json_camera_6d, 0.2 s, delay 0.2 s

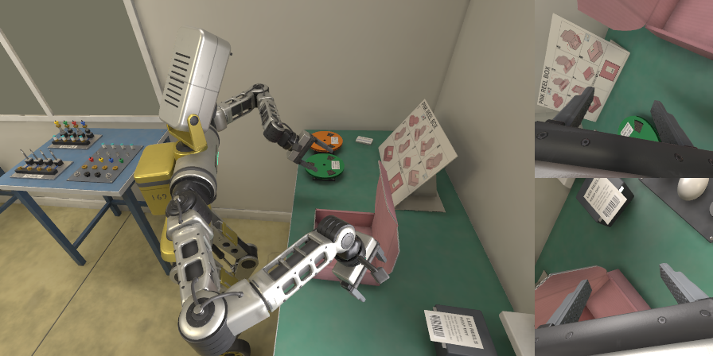R 252 241 697, 55 62 57, -58 77 -28, 100. L 201 -69 1057, 85 45 26, -52 73 44, 83. Base. Camera 858, -8 -76 -64
{"right": {"position": [0.252, 0.241, 0.697], "rotation": [0.607, 0.174, -0.775, -0.577, 0.767, -0.280], "gripper": 0.100}, "left": {"position": [0.201, -0.069, 1.057], "rotation": [-0.004, 0.511, -0.860, -0.519, 0.734, 0.439], "gripper": 0.083}, "base": [0.000, 0.000, 0.000]}

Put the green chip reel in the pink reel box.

{"right": {"position": [0.252, 0.242, 0.697], "rotation": [0.607, 0.174, -0.776, -0.578, 0.767, -0.280], "gripper": 0.100}, "left": {"position": [0.199, -0.048, 1.152], "rotation": [0.168, 0.555, -0.815, -0.414, 0.790, 0.452], "gripper": 0.058}, "base": [0.000, 0.000, 0.000]}
